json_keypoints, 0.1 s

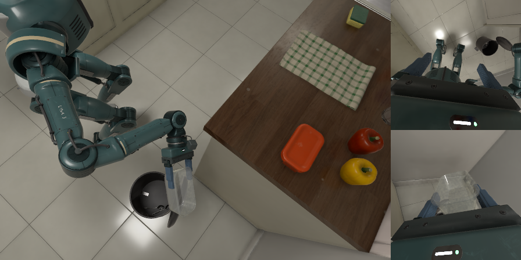R 382 -611 833, -7 -89 -45, -74 -25 62, 81. L 351 -29 1201, 0 0 -100, 0 -100 0, 110. Camera 349 -708 1595, 15 33 -93, 97 -21 8
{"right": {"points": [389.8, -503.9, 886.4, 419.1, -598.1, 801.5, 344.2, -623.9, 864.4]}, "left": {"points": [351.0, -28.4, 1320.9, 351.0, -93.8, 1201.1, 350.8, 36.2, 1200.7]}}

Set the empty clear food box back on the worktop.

{"right": {"points": [404.5, -500.8, 933.4, 447.5, -597.0, 858.4, 367.9, -622.0, 907.2]}, "left": {"points": [350.9, -28.3, 1320.9, 351.1, -93.7, 1201.1, 350.8, 36.3, 1200.7]}}
